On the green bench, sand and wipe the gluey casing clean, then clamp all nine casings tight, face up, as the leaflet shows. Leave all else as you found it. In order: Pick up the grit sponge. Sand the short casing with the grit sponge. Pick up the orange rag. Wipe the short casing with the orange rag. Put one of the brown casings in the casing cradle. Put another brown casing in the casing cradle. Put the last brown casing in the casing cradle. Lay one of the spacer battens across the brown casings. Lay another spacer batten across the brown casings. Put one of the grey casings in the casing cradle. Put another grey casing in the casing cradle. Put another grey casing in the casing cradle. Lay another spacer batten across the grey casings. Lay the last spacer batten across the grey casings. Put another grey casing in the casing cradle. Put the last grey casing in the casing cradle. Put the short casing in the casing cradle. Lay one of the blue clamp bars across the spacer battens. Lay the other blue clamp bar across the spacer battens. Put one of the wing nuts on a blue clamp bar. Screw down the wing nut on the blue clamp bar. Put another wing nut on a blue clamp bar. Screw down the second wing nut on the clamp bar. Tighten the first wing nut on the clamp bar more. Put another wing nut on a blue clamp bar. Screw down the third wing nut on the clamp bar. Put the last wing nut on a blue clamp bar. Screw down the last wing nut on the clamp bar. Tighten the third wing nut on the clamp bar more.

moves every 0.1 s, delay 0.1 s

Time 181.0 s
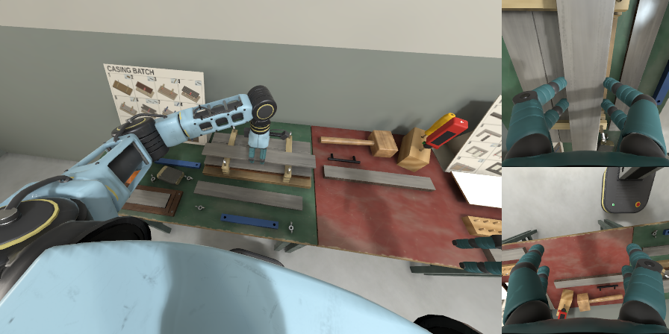C558 R610581251500600500404500527112t519434631i519566631m481566631r481434631e610540175 L507625341500600500486500401048t519531630i519467631m481467631r481532631e435575315 E516558

L498515493
L498519492
L498518493t500478494i500536487m500537486r500465487
L498511495t500492499i500513498m500513498r500487498
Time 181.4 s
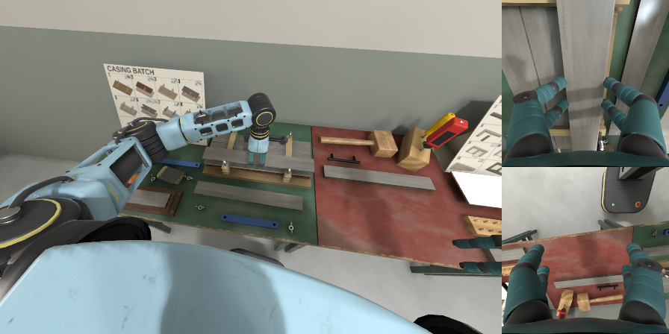C558 R610581251500600500404500527112t519434631i519566631m481566631r481434631e610540175 L507630340500600500486500401048t519531630i519467631m481467631r481532631e435577314 E516558

L498505497t500501500i500499500m500499500r500501500
Lt500503500i500497500m500497500r500503500
Lt500505500i500496500m500496500r500505500
L499500499
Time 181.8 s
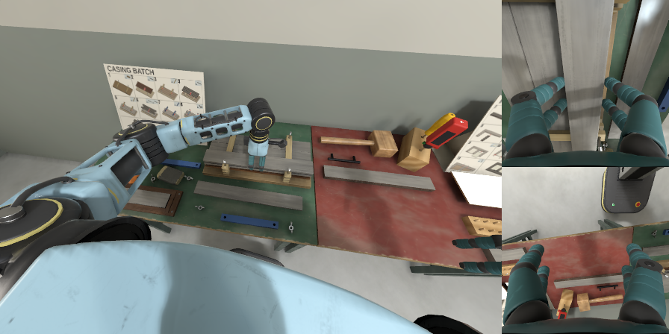C558 R610581251500600500404500527112t519434631i519566631m481566631r481434631e610540175 L506632339500600500486500401054t519534630i519464631m481464631r481534631e434579313 E516558

hold
hold
Lr500501500
Lt500501501r500501500
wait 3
L499490499
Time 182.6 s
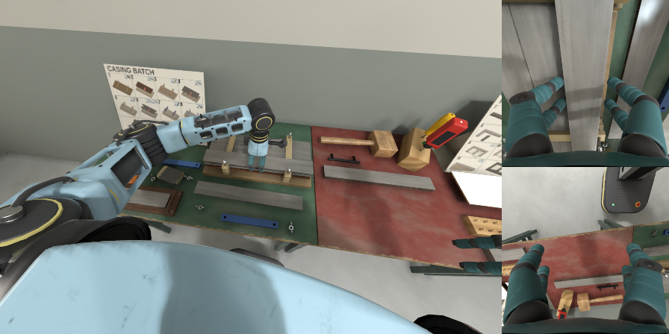C558 R610581251500600500404500527112t519434631i519566631m481566631r481434631e610540176 L506632339500600500486500401060t519538631i519462631m481462631r481537631e434579313 E516558

L498480497501500499500t500501500i500498500m500498500r500502500
L494474487
L490476475
L485485460t500501500
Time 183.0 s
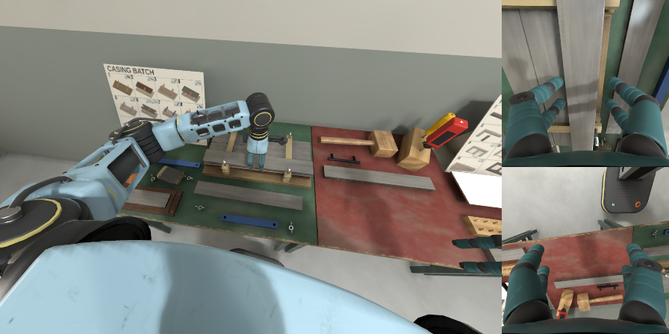C558 R610581251500600500404500527112t519434631i519566631m481566631r481434631e610540175 L506626337501600501486501401062t519539631i519461631m481461631r481539631e433577313 E516558

L482497451499501500500e476503492
L481514449
L482525453
L486528462499501501500
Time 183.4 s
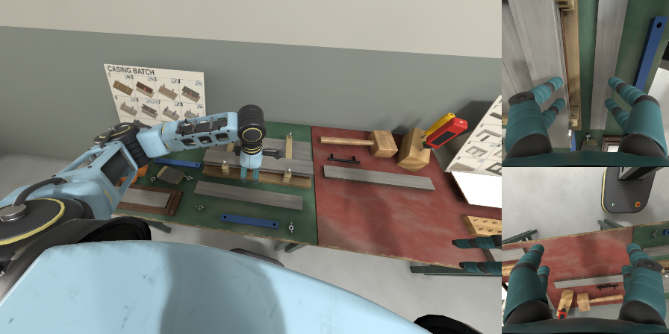C558 R610581251500600500404500527112t519434631i519566631m481566631r481434631e610540176 L500626321501600501485501401063t519539631i519460631m481460631r481539631e425578311 E516558

L490522473
L494513484
L496506492
L498502497
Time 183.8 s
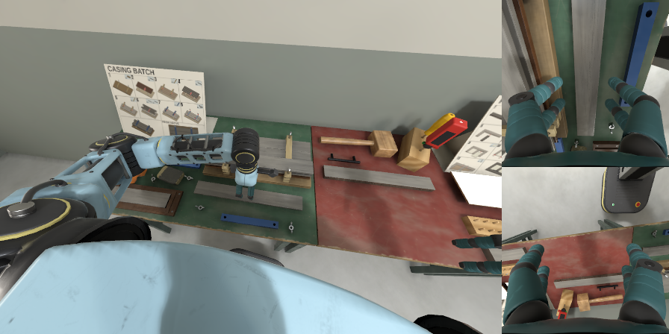C558 R610581251500600500404500527112t519434631i519566631m481566631r481434631e610540176 L497633313500600501484501401063t519539631i519460631m481460631r481539631e421582307 E516558

hold
hold
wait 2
L499507500
L499516500
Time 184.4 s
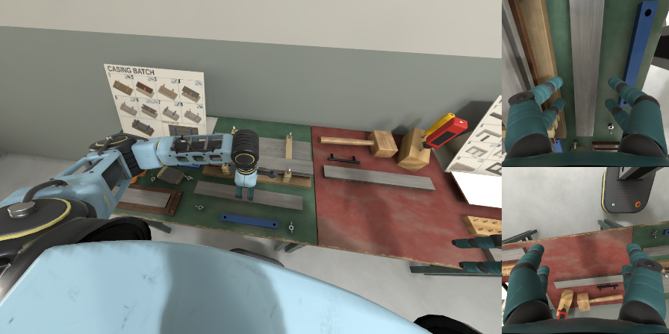C558 R610581251500600500404500527112t519434631i519566631m481566631r481434631e610540176 L497633312500600501484501401063t519539631i519460631m481460631r481539631e421582307 E516558

L499524499
L499527499
L499527499
L499524499
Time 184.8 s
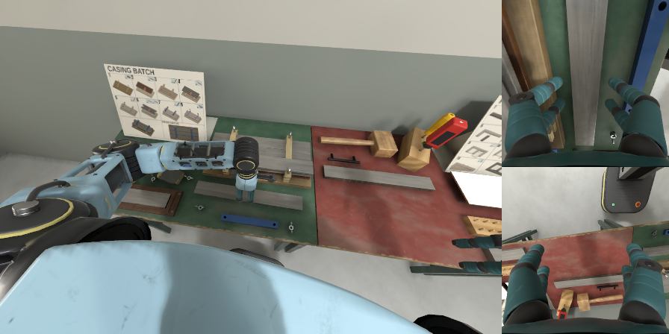C558 R610581251500600500404500527112t519434631i519566631m481566631r481434631e610540176 L497641312500600500484500401063t519539631i519460631m481460631r481539631e421584306 E516558

L499521499500500499500
L499518499
L499512499
hold
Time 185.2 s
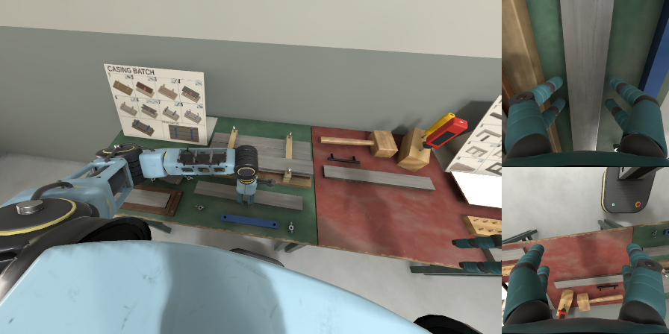C558 R610581251500600500404500527112t519434631i519566631m481566631r481434631e610540176 L497649312500600500484500401063t519539631i519460631m481460631r481539631e421587304 E516558

hold
L499500500t500494500i500506500m500506500r500495500
Lt500490500i500510500m500511500
Lt500495500i500505500m500506500r500495500
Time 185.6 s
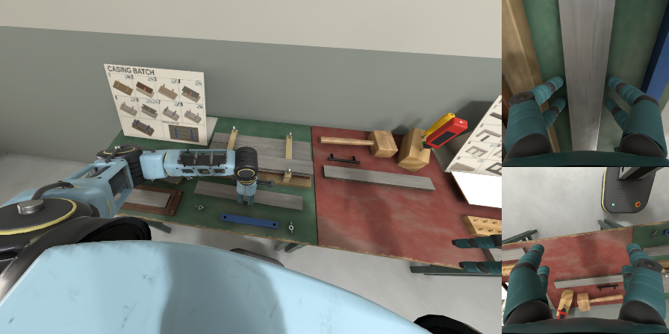C558 R610581251500600500404500527112t519434631i519566631m481566631r481434631e610540176 L497650312501600500484500401058t519537631i519463631m481463631r481537631e421587304 E516558

Lt499500500i500505500m500505500r500495500
Lt500501500i500499500m500499500r500495500
Lt500494499i500508499m500508499r500492499
Lt500481496i500526493m500527493r500474494
Lt500471491i500543483m500543483r500458484
Lt500468489i500546479m500547478r500454479
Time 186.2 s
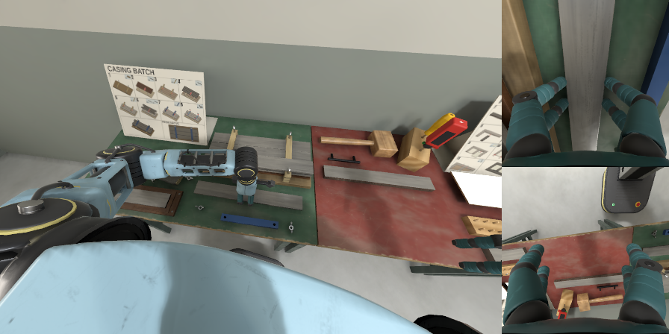C558 R610581251500600500404500527112t519434631i519566631m481566631r481434631e610540176 L497650312501600500484500401049t519533631i519467631m481467631r481533631e421587304 E516558

Lt500469489
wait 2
L499489499t500470490
L500478500
L500462503499500500500e501486510
L501451506499500501500
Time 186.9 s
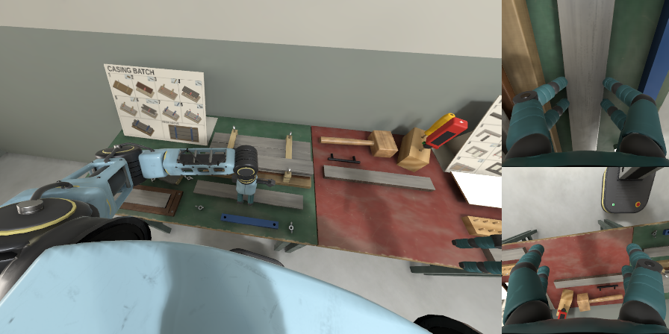C558 R610581251500600500404500527112t519434631i519566631m481566631r481434631e610540176 L497647312501600500484500401048t519532630i519468631m481467631r481532631e421587304 E516558

L502442511
L503440517
L506444526
L508452535
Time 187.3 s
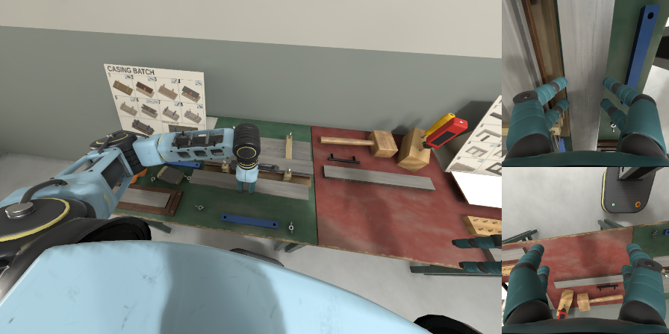C558 R610581251500600500404500527112t519434631i519566631m481566631r481434631e610540176 L498629316500600500484500401048t519532630i519468631m481467631r481532631e422580309 E516558

L511466545t500471490m500545479r500456480
L513481553501499500500
L514493558501499500500
L515500560
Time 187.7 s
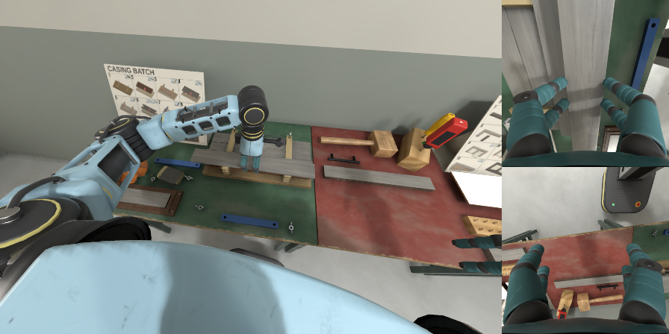C558 R610581251500600500404500527112t519434631i519566631m481566631r481434631e610540176 L502616330500600499484499401048t519532630i519468631m481467631r481532631e428575314 E516558

L514503561
L514505560e534486508
L512509555
L510513547
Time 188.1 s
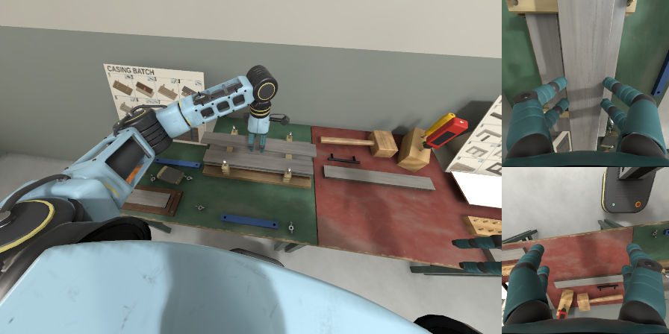C558 R610581251500600500404500527112t519434631i519566631m481566631r481434631e610540175 L507617351499600498485498401048t519532630i519468631m481467631r481532631e440571317 E516558

L507518533502499499500
L503520520
L500515509
L499508503502500500500
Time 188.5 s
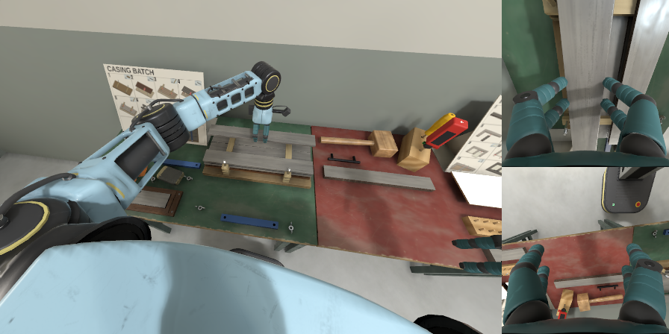C558 R610581251500600500404500527112t519434631i519566631m481566631r481434631e610540175 L510622364500600498486498401048t519532630i519468631m481467631r481532631e450569317 E516558

hold
hold
hold
hold
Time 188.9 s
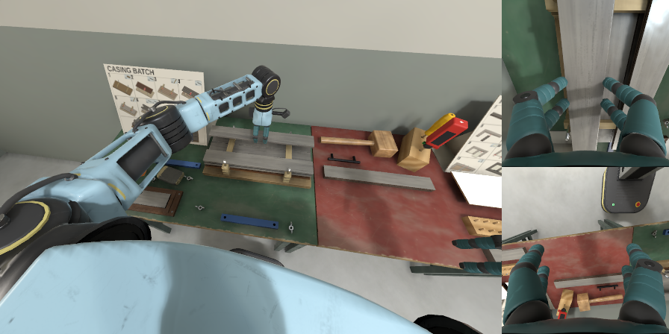C558 R610581251500600500404500527112t519434631i519566631m481566631r481434631e610540175 L510624365500600500486500401048t519532630i519468631m481467631r481532631e451569317 E516558

hold
L498507502
L499515505
L499519506
L499517504t500478494i500536487m500536487r500465487
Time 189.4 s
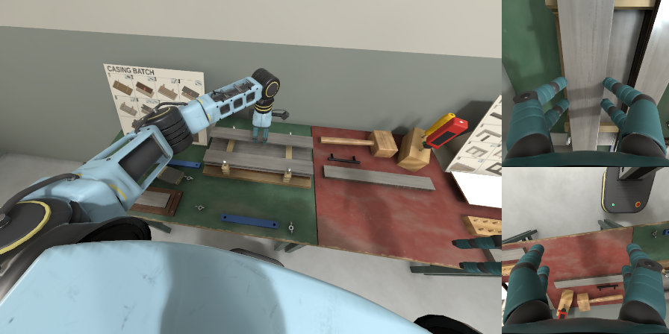C558 R610581251500600500404500527112t519434631i519566631m481566631r481434631e610540175 L510628367500600500486500401048t519532630i519468631m481467631r481532631e452570317 E516558

L499511502t500492499i500513498m500513498r500487498
Lt500501500i500499500m500499500r500501500
Lt500503500i500497500m500497500r500503500
Lt500504500i500495500m500495500r500504500
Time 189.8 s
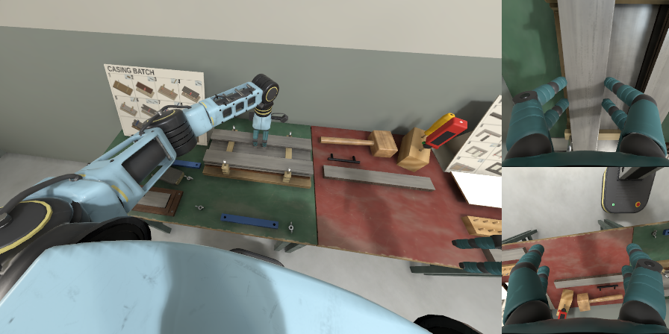C558 R610581251500600500404500527112t519434631i519566631m481566631r481434631e610540176 L510631368500600500486500401052t519534631i519466631m481466631r481534631e454571317 E516558

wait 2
Li500499500
hold
Lr500501500
hold
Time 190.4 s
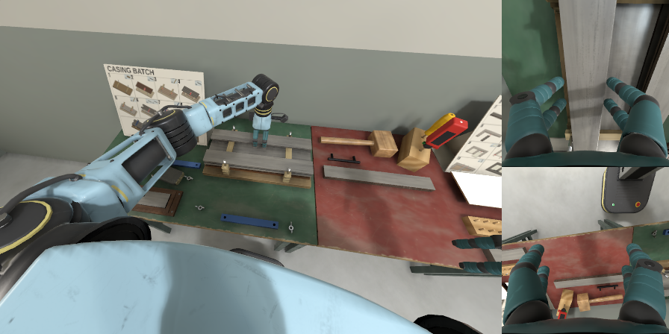C558 R610581251500600500404500527112t519434631i519566631m481566631r481434631e610540175 L510631368500600500486500401059t519537631i519462631m481462631r481537631e454571316 E516558

Lt500501500
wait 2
L498489499
L495479498t500502500i500498500m500498500r500502500
L483476495
L469482490
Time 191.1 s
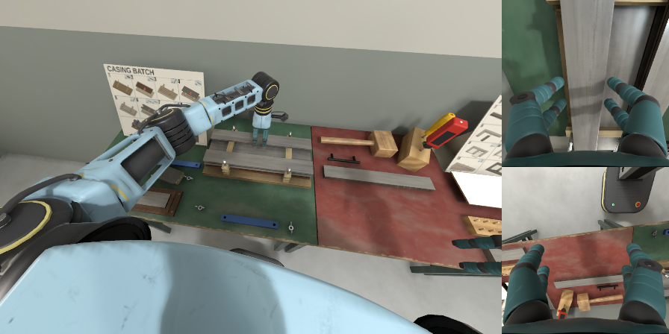C558 R610581251500600500404500527112t519434631i519566631m481566631r481434631e610540175 L510629368500600500486500401060t519538631i519462631m481462631r481538631e453570317 E516558

L452490486e445503498
L441496482e436503493
L434499481
L433500480
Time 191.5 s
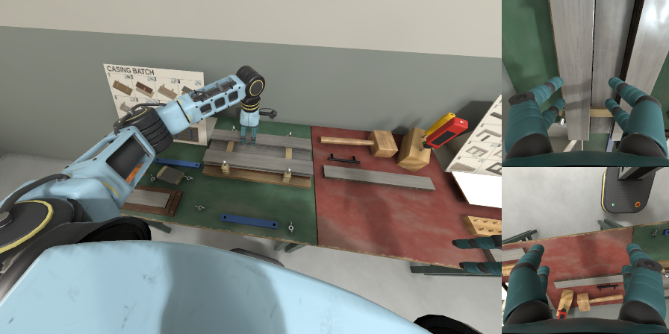C558 R610581251500600500404499527112t519434631i519566631m481566631r481434631e610540175 L497624364500600501486501401063t519540631i519461631m481461631r481539631e436571317 E516558

L433500480499499500500
L433500480
L433501480
L432501479
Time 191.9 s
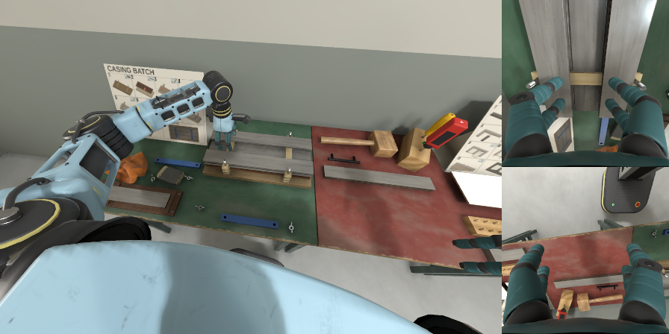C558 R610581251500600500404499527112t519434631i519566631m481566631r481434631e610540175 L474624357501600501486501401063t519540631i519461631m481461631r481539631e414571309 E516558

L433501478
L434502476
L435502474
L436503472
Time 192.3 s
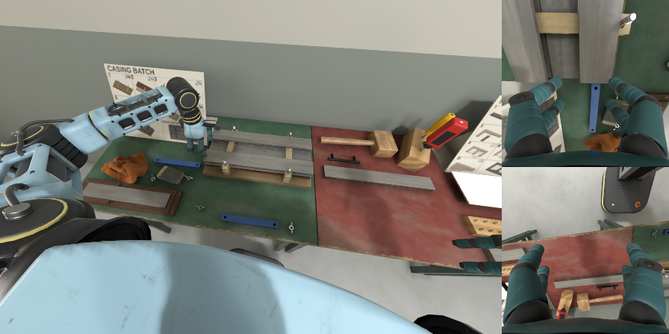C558 R610581251500600500404500527112t519434631i519566631m481566631r481434631e610540176 L452624350501600501486501401063t519540631i519461631m481461631r481539631e396566297 E516558

L437504469
L439505467
L440505465
L441505464
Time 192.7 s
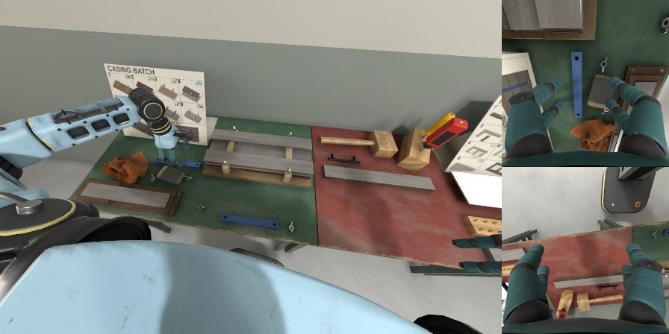C558 R610581251500600500404500527112t519434631i519566631m481566631r481434631e610540176 L430626340500600501486501401063t519540631i519461631m481461631r481539631e383554282 E516558

L441505464
L442505463e494464460
L442505463
L442505463
